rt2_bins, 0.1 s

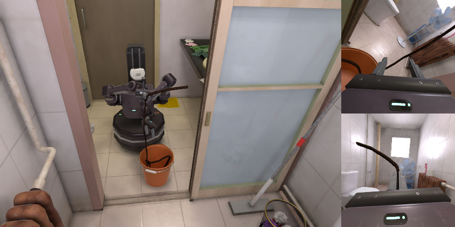R 706 59 914, 94 10 32, 5 -99 16, 4. L 542 86 492, 95 7 -30, 27 -68 69, 60. Camera 1818 22 1556, -82 13 -56, 13 99 4

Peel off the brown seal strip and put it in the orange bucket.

0 128 128 128 128 128 128 254 130 128 129 140 126 121 115
